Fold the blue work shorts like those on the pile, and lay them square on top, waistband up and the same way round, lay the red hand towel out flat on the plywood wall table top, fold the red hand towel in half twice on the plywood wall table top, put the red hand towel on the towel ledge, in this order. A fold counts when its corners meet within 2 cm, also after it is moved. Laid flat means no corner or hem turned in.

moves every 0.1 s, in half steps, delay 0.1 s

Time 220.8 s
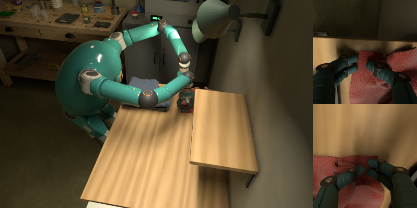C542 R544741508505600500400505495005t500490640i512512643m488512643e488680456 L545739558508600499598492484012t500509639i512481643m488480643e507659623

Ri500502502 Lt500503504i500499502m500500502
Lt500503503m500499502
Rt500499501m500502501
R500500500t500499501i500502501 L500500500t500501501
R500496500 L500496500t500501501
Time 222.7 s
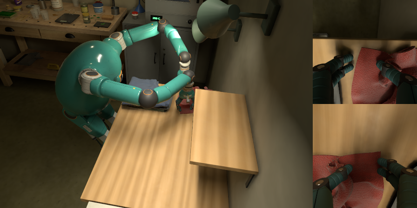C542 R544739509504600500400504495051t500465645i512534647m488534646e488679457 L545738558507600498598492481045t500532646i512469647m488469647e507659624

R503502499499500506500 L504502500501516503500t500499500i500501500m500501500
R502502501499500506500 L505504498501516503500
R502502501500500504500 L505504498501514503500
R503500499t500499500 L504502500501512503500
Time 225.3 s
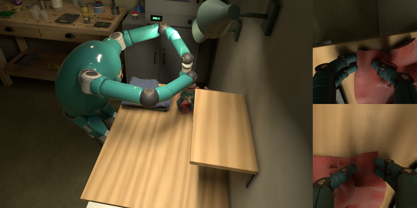C542 R545741509499600500400499495031t500477643i512525645m488525645e490681460 L547740558503600499593496464023t500519643i512479645m488480645e509662622

Rt500504500i500495500m500496500 Lt500496500i500505500
Rt500500501i500498501m500498501 L499508502t500501501i500501501m500501501
Rm500500501 Lm500499501
Rt500497502i500502501m500502501 Lt500504502i500497501m500497501
Rt500496502i500503501m500503501 Lt500506503i500496502m500496502
Rt500495502 Lt500507503m500495502
Ri500503502m500503502 Lt500506503i500496502m500496502
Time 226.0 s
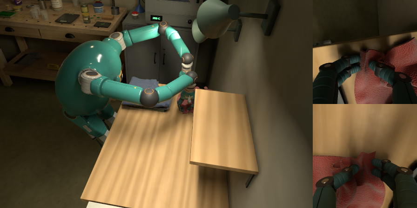C542 R545741509499600500400499495025t500479643i512521645m488521645e490681460 L546740558504600498593496464016t500516643i512483645m488483645e509662622

Rt500500501i500500501m500500501 Lt500501501i500499501m500500501
Rt500504500i500496500m500496500 Lt500497500i500502500m500503500
R501514498t500507499i500494499m500494499 Lt500496499
Rt500509498i500493499m500493499 Lt500495499i500504499m500504499
Rt500510497i500492498m500492498 Lt500494499i500505499m500505499
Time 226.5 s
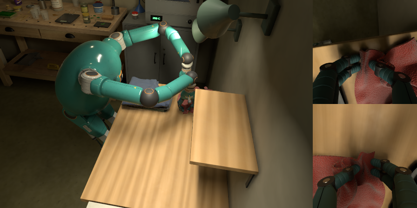C542 R545741509499600500400499495018t500483643i512518645m488518645e490681460 L547740558504600498593496464015t500515643i512483645m488484645e509662622

Rt500508498i500493499m500493499 Lt500494499i500505499m500505499
Rt500505499 Lt500493498i500506499m500506498
Rt500503500i500496500 Lt500493498i500505499m500506498
Lt500495499m500505499
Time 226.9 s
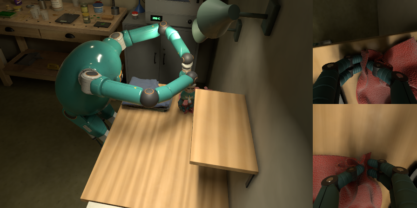C542 R545741509498600500400498495005t500490642i512513644m488512644e490681460 L547740558504600498593496464005t500510643i512489644m488489645e509662622

Rt500504500i500496500m500497500 Lt500494498i500505499m500506499
Rt500505498i500494499m500495499 Lt500493498
hold
Rt500504499i500495499m500496499 Lt500494498
Rt500502500i500497500m500498500 Lt500496499i500503499m500504499
Rt500501500i500498500m500499500 Lt500497500i500502500
Rt500500501m500500501 Lt500499500i500501500m500502500
Rt500501500m500499500 Lt500497499i500502499m500504499
Rt500510496i500491497m500492497 Lt500488494i500510496m500511496
Rt500520489i500483493m500484493 Lt500478488i500517492m500519491
Rt500522487i500480491m500482491 Lt500476486i500519491m500520490
Rt500522487m500482492
hold
Lm500520491
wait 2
R501502498 L499502502
R501494498 L499494502
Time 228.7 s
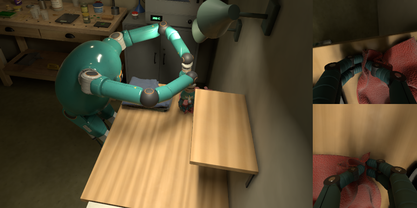C542 R545741509498600500400498495001t500492642i512511645m488509644e490681460 L547740558504600498593496464001t500509643i512490645m488490645e509662622

R497486496 L498486499
R491476491 L496478494
R485470484 L492472489
R481468480 L487470485e495476491
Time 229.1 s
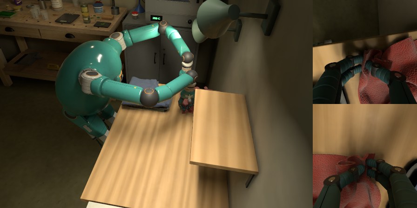C542 R544738508498600500400498494001t500492642i512511645m488509644e489679458 L546737557503600499593497464001t500508643i512491645m488490645e508661622

R475464473 L482466478
R471464468 L479468475
R480478477 L486480482
hold
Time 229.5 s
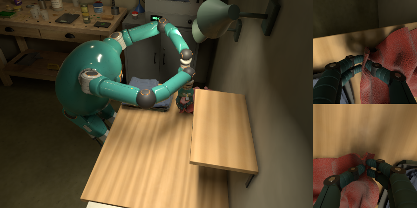C542 R539731502498600500400498495001t500492642i512511645m488509644e486675451 L542730553503600499593497464001t500508643i512491644m488490645e507656620

R500502500
hold
hold
hold
hold
